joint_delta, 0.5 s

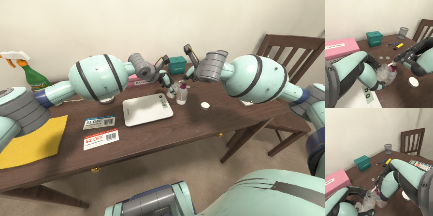R joints 62 58 -58 133 31 -98 131, 546 -253 145, 55 33 -77, 51 -86 -1, 0, tips 21 44 80, 18 46 124, 6 43 75, -10 40 66. L joints 81 7 -84 83 65 -52 80, 551 -200 91, -26 -54 -80, -96 26 14, 34, tips 16 -20 124, 24 -69 125, 6 -70 125, -10 -43 56. Torso joints 262. Camera 124 -23 448, 66 -19 -72, -28 -96 0

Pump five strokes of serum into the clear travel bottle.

R503503489499499507505500t500501500i499502501m500500500r500500500 L499499500498501501498485t500481496i499509498m500511496r500500500
